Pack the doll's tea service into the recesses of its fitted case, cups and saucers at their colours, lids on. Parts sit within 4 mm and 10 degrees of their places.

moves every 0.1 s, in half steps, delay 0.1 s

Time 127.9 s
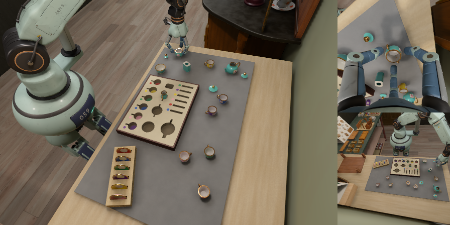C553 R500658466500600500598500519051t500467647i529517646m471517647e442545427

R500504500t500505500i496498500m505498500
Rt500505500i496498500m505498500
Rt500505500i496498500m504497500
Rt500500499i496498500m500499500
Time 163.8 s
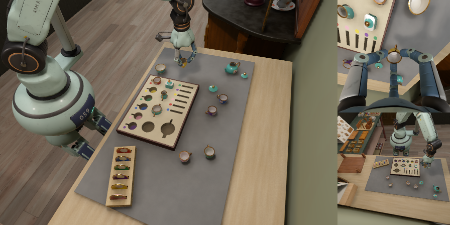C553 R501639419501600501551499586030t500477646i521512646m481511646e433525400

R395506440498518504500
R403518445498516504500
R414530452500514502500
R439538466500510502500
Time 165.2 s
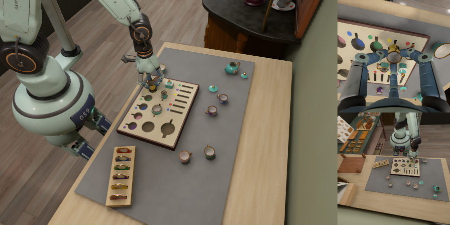C553 R469651401500600500566500575030t500477646i521512646m481511646e422516392

R504508496
R502510498
R500512500
R500510500m512494495
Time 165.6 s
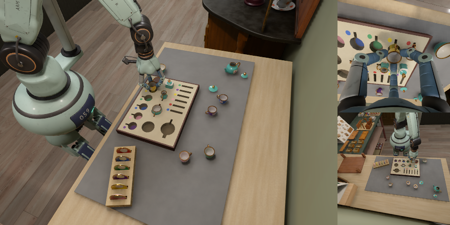C553 R469652401500600500566500575030t500477646i521512646m481511646e423517392

R500510500
R500510500
R500510500
R500510500
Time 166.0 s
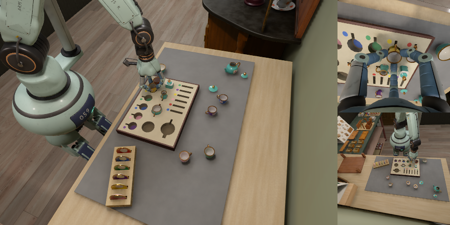C553 R469655401500600500566500575030t500477646i521512646m481512646e425518392

R500512500
R500512500
R500508500
hold
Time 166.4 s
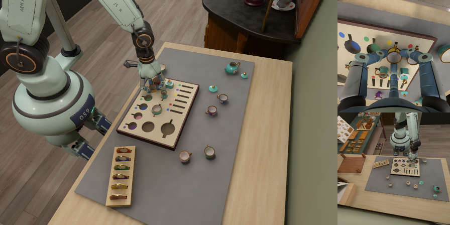C553 R469657401500600500566500575030t500477646i521512646m481512646e427519392

hold
Rt500508497i490495496m509494496
Rt500503499i496498499m504498499
Rt500499500i501500500m499500500
Rt500497500i503501500m498502500
Rt500496500i504502500m497502500
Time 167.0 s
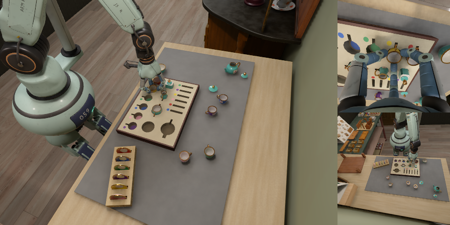C553 R469658401500600500566500575033t500476647i522513646m479512647e427520392

hold
Rt500497500i501501500m497501500
hold
hold
R500490500
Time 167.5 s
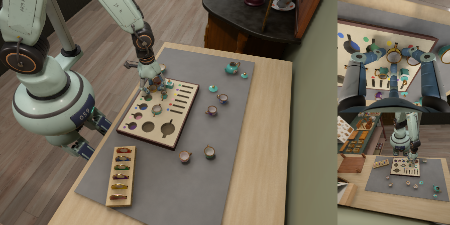C553 R469658401500600500566500575041t500471646i525514646m476514647e427520392

R500478500
R501466506
R503456514500496500500t500495500i504502500m495503500
R507458535500488500500t500489500i510505500m490506500
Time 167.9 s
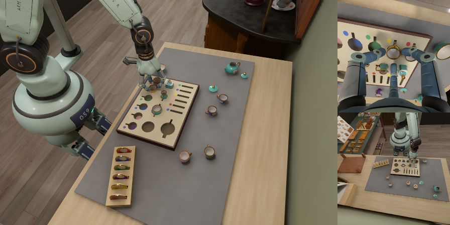C553 R469652402500600500566500575042t500471646i525515646m475514647e424517392

R511466559500480500500i509505500
R518480586498474500500
R521494600500468500500
R519508600500468500500
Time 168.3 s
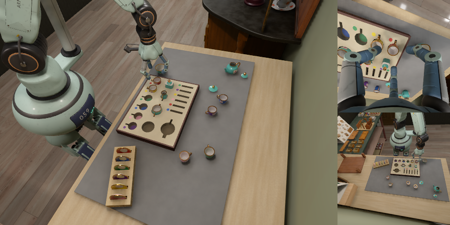C553 R472646416500600499553501585063t500461646i534519646m466520647e421515397

R518520596500470500500
R513530575502476500500
R510536549502484500500
R506532525502490498500
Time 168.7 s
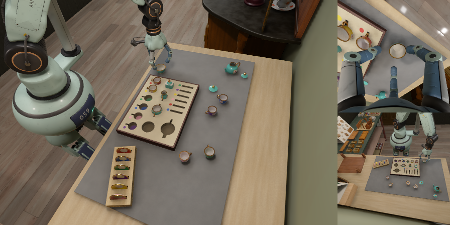C553 R476651435500600499534501594064t500460646i535520646m465520647e426521407

R503524508
R500512500
hold
hold
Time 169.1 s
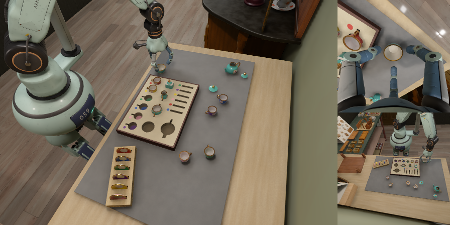C553 R476655437501600500531500595064t500460646i535520646m465520647e430524410

R500500500
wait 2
R500508500500500502500
R502516500
R502520500
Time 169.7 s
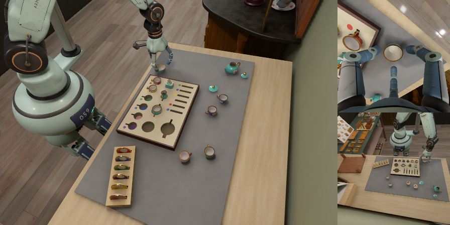C553 R476655437500600500532500595064t500460646i535520646m465520647e430524410

R500518500t500505500i496498500m505497500
R500514500
R500508500t500505500i496498500
Rt500505500i496498500m505497500
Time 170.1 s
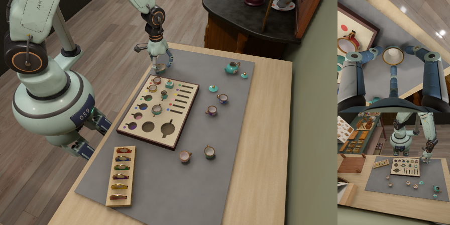C553 R476659437500600500531500595057t500464646i532518646m469518647e433527411

Rt500505500i496498500m505497500
R500500500t500505500i496498500m505497500
Rt500499500i496498500m500499500
Rt500503499i497498499m504497498
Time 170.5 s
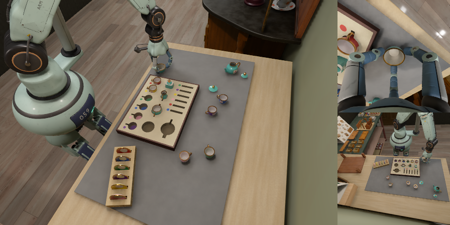C553 R477660437500600500531500595049t500468647i529517646m472516647e433527411

Rt500507497i493496497m509494496
R500498500t500512497i489493496m514492495
R500490500t500511497i488494496
R498476496
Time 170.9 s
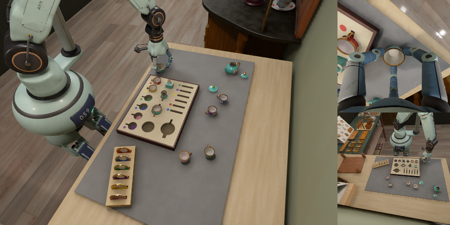C553 R477660437500600500531500595046t500469646i527516646m473515646e433527411

R497460484
R497452466i489493496
R494450437
R490454411
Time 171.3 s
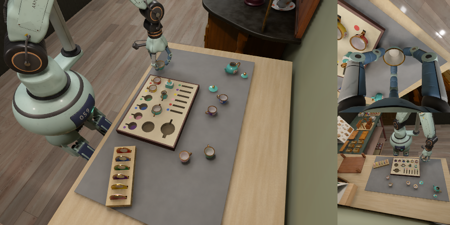C553 R476652433500600500532500595046t500470646i527516646m474516646e428522407

R486468390
R486484384
R487494380
R487498380
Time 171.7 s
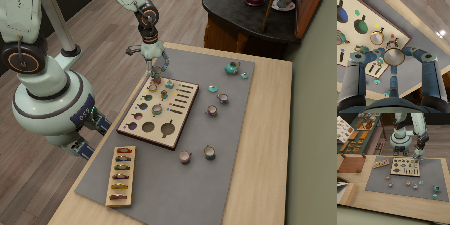C553 R473645411500600500531500595046t500470646i527516646m474516646e421515395

R485500380
R485500378
R485500378
R487500378
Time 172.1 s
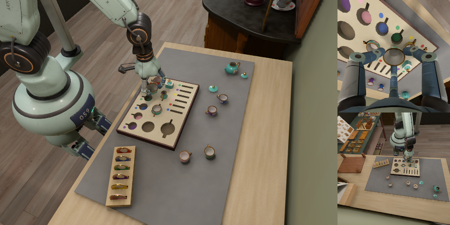C553 R471644388500600500531500595046t500470646i527516646m474516646e417513385

R488504384
R489510395
R491518421
R495526447
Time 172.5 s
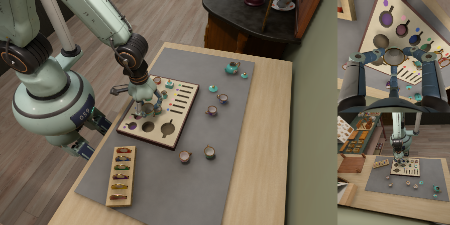C553 R467645360500600500531500595046t500470646i527516646m474516646e416514376

R498528474
R499522490500500500500
R500512498
hold
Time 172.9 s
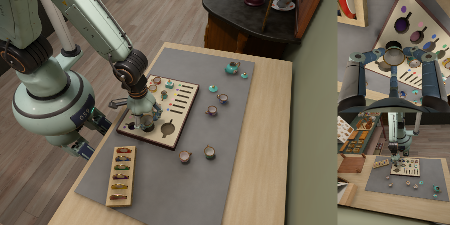C553 R466650353500600500531500595046t500470646i527515646m474516646e420517372

hold
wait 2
R498502500
R498506500i488494496m512491496
R498510498498500502500
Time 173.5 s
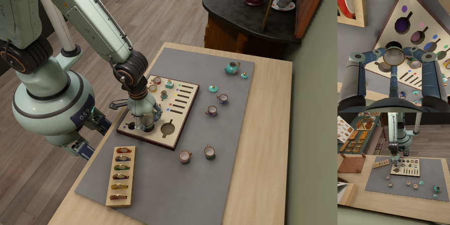C553 R466651353500600500531500595046t500470646i527516646m474516646e420517371

R498510498
R500510500
R500510500
R500510500
